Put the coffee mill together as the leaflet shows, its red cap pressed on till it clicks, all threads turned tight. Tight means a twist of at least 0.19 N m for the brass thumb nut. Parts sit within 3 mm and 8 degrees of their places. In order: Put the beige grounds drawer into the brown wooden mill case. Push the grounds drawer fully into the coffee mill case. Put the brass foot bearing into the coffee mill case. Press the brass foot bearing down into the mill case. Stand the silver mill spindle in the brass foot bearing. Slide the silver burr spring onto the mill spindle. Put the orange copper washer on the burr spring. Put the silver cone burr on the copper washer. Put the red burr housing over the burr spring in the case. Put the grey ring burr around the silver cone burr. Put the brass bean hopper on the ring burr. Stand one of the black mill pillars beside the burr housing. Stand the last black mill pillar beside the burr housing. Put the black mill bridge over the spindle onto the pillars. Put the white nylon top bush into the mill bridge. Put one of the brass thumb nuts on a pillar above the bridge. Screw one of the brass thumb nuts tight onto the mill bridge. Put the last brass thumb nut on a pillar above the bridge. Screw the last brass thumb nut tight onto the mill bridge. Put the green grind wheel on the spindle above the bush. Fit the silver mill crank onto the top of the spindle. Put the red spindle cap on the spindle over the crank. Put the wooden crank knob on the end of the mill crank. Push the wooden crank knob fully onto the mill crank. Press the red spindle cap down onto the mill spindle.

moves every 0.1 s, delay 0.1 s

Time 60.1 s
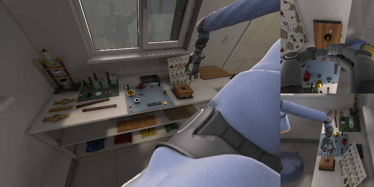C542 R610603431493599491516492402000t500487658i515511660m485509659e640476336

hold
hold
R500499499
hold
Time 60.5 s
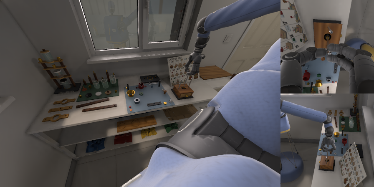C542 R610603431493599491516492402000t500487658i515511660m485509659e640476336

R501499499
hold
hold
hold
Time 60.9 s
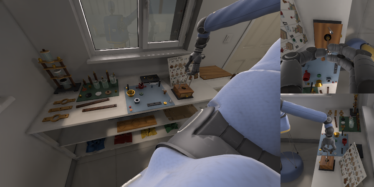C542 R611603431493599491516492402000t500487658i515511660m485509659e640476336

R499499499
R499500499499500500500
R500501499
R500502499
R500503498
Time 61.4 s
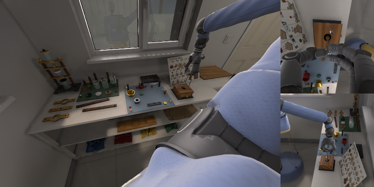C542 R611604431493599490516491402000t500487658i515511660m485509659e639476337

R499504498
R499504498
R499504498
R500504498
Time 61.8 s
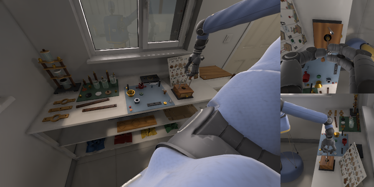C542 R610606431493599490516491402000t500487658i515511660m485509659e640477338

R500504498
R500504498
R500504498
R499504498
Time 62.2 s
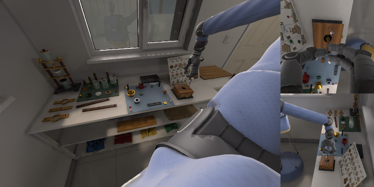C542 R610609431493599490516491402000t500487658i515511660m485509659e641479338

R499503498
R500502498
R500500498
hold
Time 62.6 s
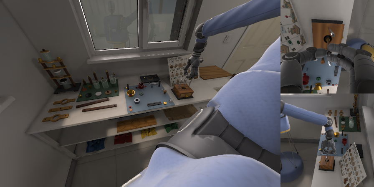C542 R610611431493599490516491402000t500487658i515511660m485509659e641480339

hold
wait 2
R499497498
hold
hold
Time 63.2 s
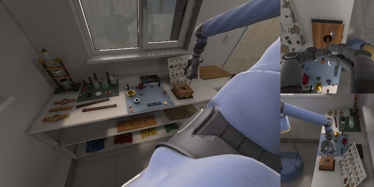C542 R610610431493599490516491402000t500487658i515511660m485509659e641479339

hold
R499504496502500499500
R498509494504500498500
R498511493505500497500
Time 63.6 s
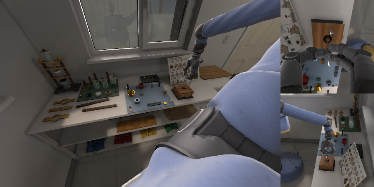C542 R610612430494599492516493402000t500487658i515511660m485509659e642480338

R498512494505500497500
R498517495
R499522498
R500525499
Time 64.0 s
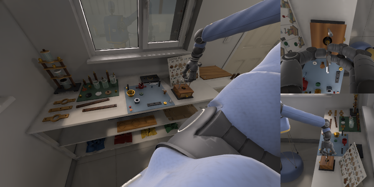C542 R609620429497600497516497401000t500487658i515511660m485509659e645483338

R500524498
R500516498
R499509498
hold
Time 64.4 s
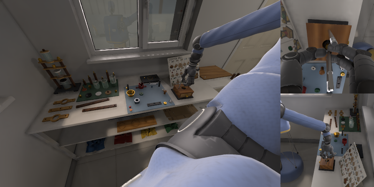C542 R609629428497600497516497401000t500487658i515511660m485509659e646488340

R500500498
hold
hold
Rm500499500
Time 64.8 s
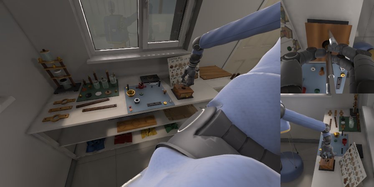C542 R609629428497600497516497401000t500487658i515511660m485509659e646488340

Rt500498500i500502500m500504501
Rt500490502i500510500m500512501
Rt500486501i500515500m500516500
Rt500487501i500514500m500514500
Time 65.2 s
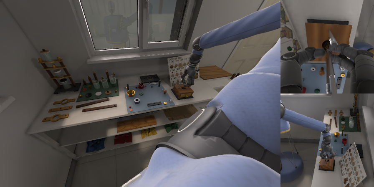C542 R609629428497600497516497401018t500478659i515519660m485519660e646488340

R500498499t500493500
hold
Rt500500499i500501500
hold
hold
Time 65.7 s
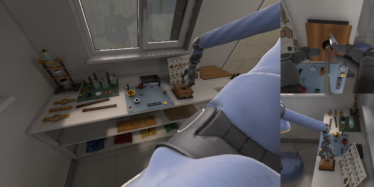C542 R609629428497600497516497401033t500472658i515527660m485527660e646488340

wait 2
R500496499
R500486499
R499474498
R499460498
R499449499
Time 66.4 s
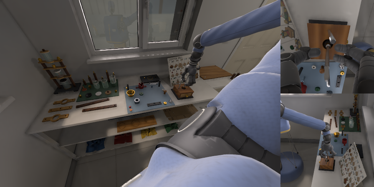C542 R609622428497600497516497401033t500472658i515527660m485527660e644483337

R499442499
R495447497500499500500
R481464490500496500500
R465483483500494500500
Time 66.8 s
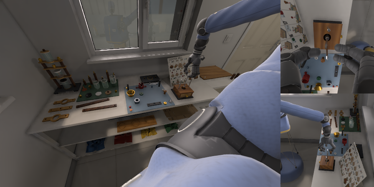C542 R608600428497600498517498402033t500472658i515527660m485527660e641472330

R456501478500493500500
R452512477500492500500
R452517476500491500500
R453517477500491501500
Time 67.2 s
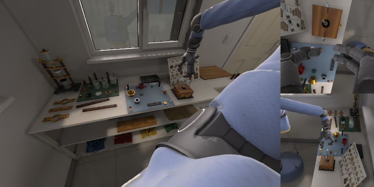C542 R589601419498600498528498404033t500472658i515527660m485527660e639472332

R451516476500490501500
R451516476500489500500
R451517476500489500500
R453517477500490501500e489510525
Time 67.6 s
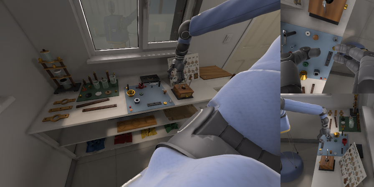C542 R568609410500600498543498410033t500472658i515527660m485527660e636476341

R453517476500489501500
R452516476500489501500
R451516476500489501500
R452517477501489501500e482518533
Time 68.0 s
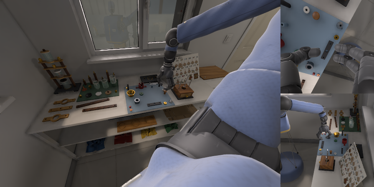C542 R547617400500600498557498418033t500472658i515527660m485527660e628479354

R456516478501490501500e481517531
R460514480500490501500
R461512481500491501500
R460513480500491501500
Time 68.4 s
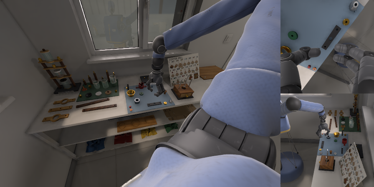C542 R528625391501600499569499428033t500472658i515527660m485527660e614481367

R460513480500492501500
R458514480501492501500
R457515480501491501500
R455515479500491501500
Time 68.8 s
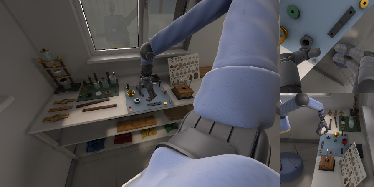C542 R511631383501600500578499437033t500472658i515527660m485527660e592478378

R454515478500492501500
R456515479500493502500e453511522
R461514482500495501500e460514520
R473512488500496501500e476519517
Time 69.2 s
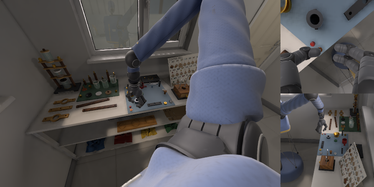C542 R492639374501600500585499447033t500472658i515527660m485527660e569480386

R484511492e493524516
R494506496e505520511
R499502499500500501500e505510505
Re504504502
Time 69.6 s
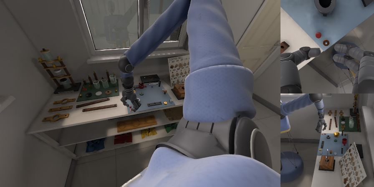C542 R486643371501600500586499449033t500472658i515527660m485527660e566486390

hold
hold
R500506499
R500514500
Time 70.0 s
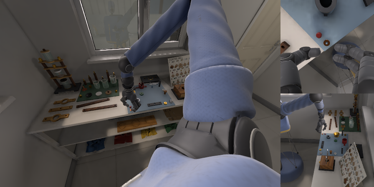C542 R486643372500600500586500449033t500472658i515527660m485527660e565487391

R500518500
R500517500
R500513499
R500508499
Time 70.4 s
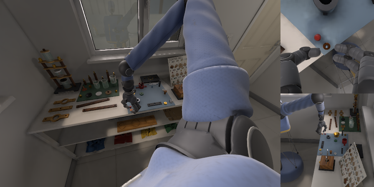C542 R486651372500600500586499449033t500472658i515527660m485527660e562492394

hold
R500500499
hold
hold
R499498499t500504500i500497500m500497500
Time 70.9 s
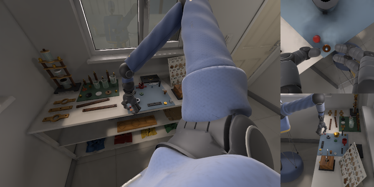C542 R486653372500600500586500449033t500472658i515527660m485527660e561493394

R499498499501499500500t500505500i500495500m500495500
Ri500495500m500495500
Rt500503500i500495500m500495500
Ri500495500m500495500
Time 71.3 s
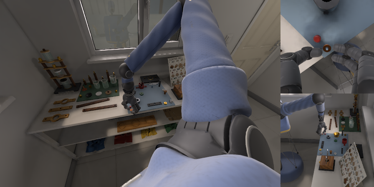C542 R486653372500600500587500450023t500477658i515522660m485522660e561492394

Rt500502500i500495500m500495500
Rt500503500i500495500m500495500
Rt500504500i500495500m500495500
Rt500504500i500495500m500495500
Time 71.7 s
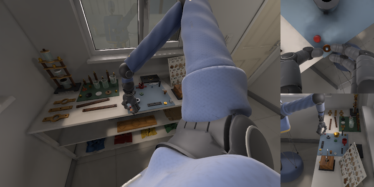C542 R486653372500600500587500450013t500480659i515516660m485516660e561492394

Rt500504500i500495500m500495500
Rt500504500i500501500m500495500
Rt500499500m500495500
Rt500501499i500499499m500500499
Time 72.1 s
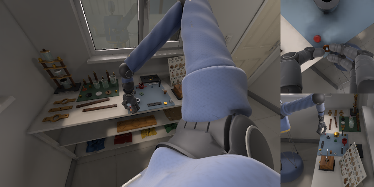C542 R486653372500600501587500450007t500482659i515515660m485510660e561492394

R500499499t500502498i500496499m500500499
Rt500504498i500495499m500499499
Ri500496499
hold
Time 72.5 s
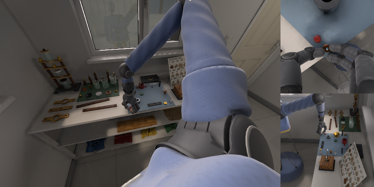C542 R486653372500600500587500450006t500483659i515514660m485509659e561492394

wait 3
R500500499
hold
hold
R500495499
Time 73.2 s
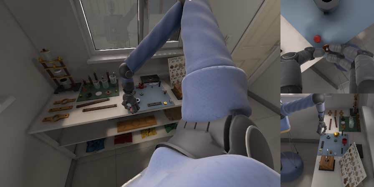C542 R486653372500600501587500450006t500483659i515514660m485508659e561492394

R502489499500501500500
R509481503500502500500
R520475508500503500500
R533475514500505500500
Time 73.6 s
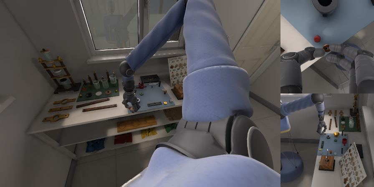C542 R489647373500600500586500448006t500483659i515514661m485508659e571488391

R542478518500507500500e568506484
R545480520500508500500
R545481520500508499500
R543481519500508499500
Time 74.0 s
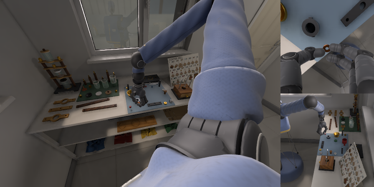C542 R506638381499600500580501440006t500483659i515514661m485508659e600491382

R539483518500508499500
R537484517500508499500
R535485515500508498500
R534485515501508498500
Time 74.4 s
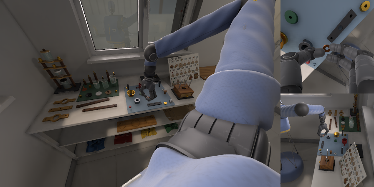C542 R523631389498600499572501431006t500483659i515514661m485508659e622498373

R531486514501507498500e537525484
R529487513500506499500i500495497e533524485
R528488512500506499500e520501482
R529486513501507498500e510474477
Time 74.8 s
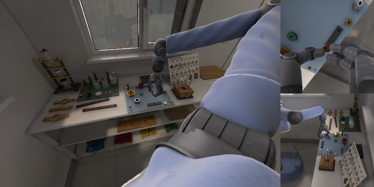C542 R535627395498600499565501424006t500483659i515514661m485508659e635505365

R533484514501508498500e504458471
R537482516500509499500e506462468
R541481518500510500500e513478469
R545481521500511500500e516487471
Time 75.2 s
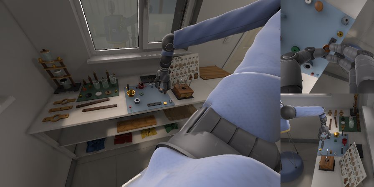C542 R551620402499600499555500416006t500483659i515514661m485508659e640490351

R546480521500510499500
R546480521500510499500
R545479520501510499500
R545480520501510499500
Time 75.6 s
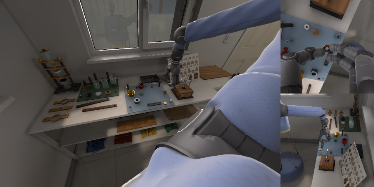C542 R571612412498600499541500409006t500483659i515514661m485508659e644485339

R545479520500510499500
R545480521500509499500
R546480521500508499500
R545481519500508499500
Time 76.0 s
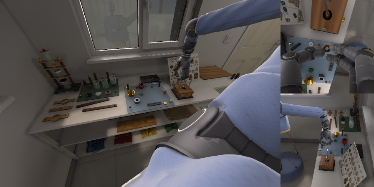C542 R591604421498600499527500404006t500483659i515514661m485508659e646480332

R541485518501507499500
R537492516501506499500
R523503509500504499500
R510510504500502499500
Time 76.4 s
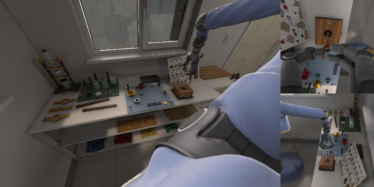C542 R607600429498600499518500402006t500483659i515514661m485508659e646479331

R501509500
hold
R499498498501500500500t500502499
hold
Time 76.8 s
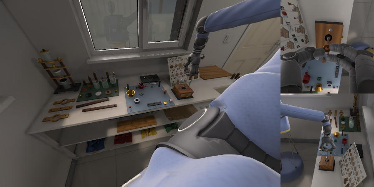C542 R609603429499600499517499401006t500483659i515514661m485508659e646481331

hold
hold
hold
hold
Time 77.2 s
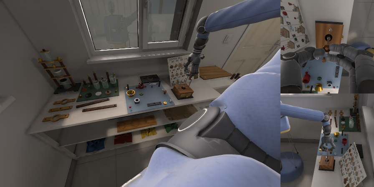C542 R609603429499600499517500401006t500483659i515514660m485508659e646481332

R499497499
hold
hold
hold
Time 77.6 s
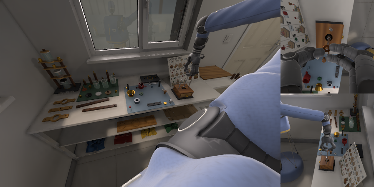C542 R608603430499600500517500401006t500483659i515514660m485508659e646481332

R501499498498500501500
R502500498495500503500
R502502498494500503500
R501504498
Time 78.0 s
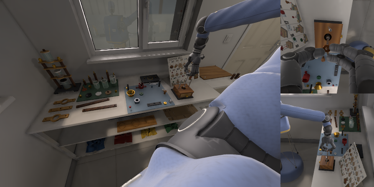C542 R609603429496600495517496402006t500483659i515514660m485508659e646481333

R499504498
R499504497
R499504497
R499504498
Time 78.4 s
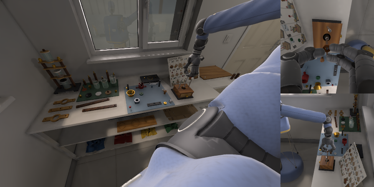C542 R609606429495600493517494402006t500483659i515514660m485508659e646483335

R499504499
R500504498
R500504498
R500503498
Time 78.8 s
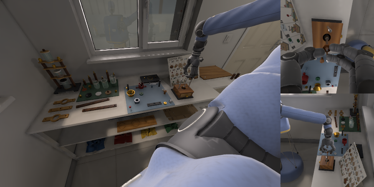C542 R609609429495600493517494402006t500483659i515514660m485508659e646484336

R500504498
R500504498
R500503498
hold
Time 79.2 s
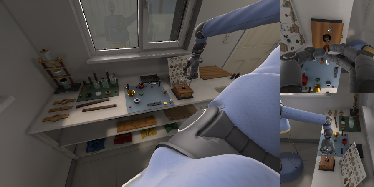C542 R609611428495600493517494402006t500483659i515514660m485508659e647485336

hold
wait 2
R498503497502500499500
R497508495503500498500
R496511494504500497500
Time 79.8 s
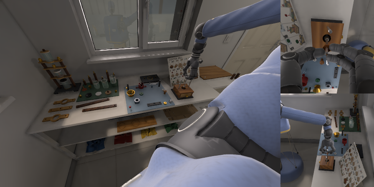C542 R608612428496600495517495402006t500483659i515514660m485508659e647486336

R496512494505500497500
R497517495
R499522497
R500525499
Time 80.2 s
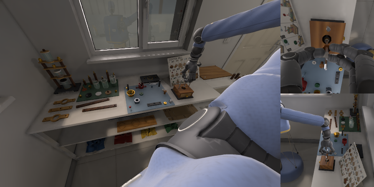C542 R607618427500600499517499401006t500483659i515514660m485508659e649487335

R500523499
R499515498
R499508498
R500502498
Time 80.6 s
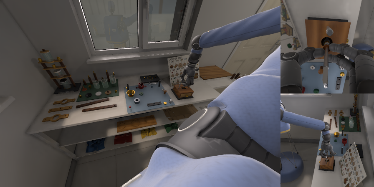C542 R607629427499600499517499401006t500483659i515514660m485508659e650493338

hold
hold
hold
Rt500501500i500497499
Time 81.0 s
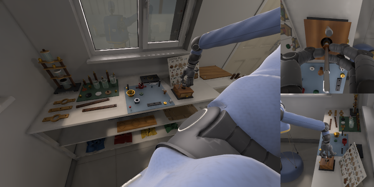C542 R607629427500600499517499401006t500483659i515514660m485508659e650493339

Rt500499500i500499500
Rt500498500i500502500m500502500
Rt500497500i500503500m500503500
Rt500496500i500505500m500505500
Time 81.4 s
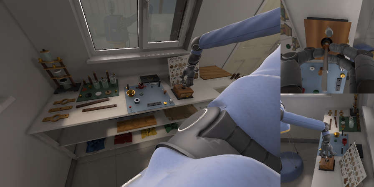C542 R607629427500600499517499401008t500481659i515514660m485509659e650493339

Rt500491500i500510500m500514501
Rt500488501i500513500m500518501
Rt500492501
Rt500496500
